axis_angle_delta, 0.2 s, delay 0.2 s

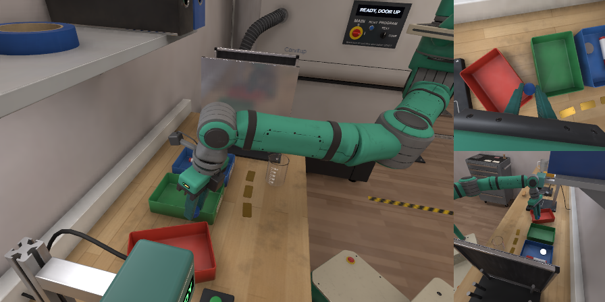R 161 793 94, 22 10 -97, 43 -90 0, 31. Camera -270 986 588, 70 -46 -55, -53 -85 4

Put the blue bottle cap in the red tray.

position: -4.8 4.0 -3.1; rotation: 0.04 -0.06 1.00 10.4; gripper: 0.0
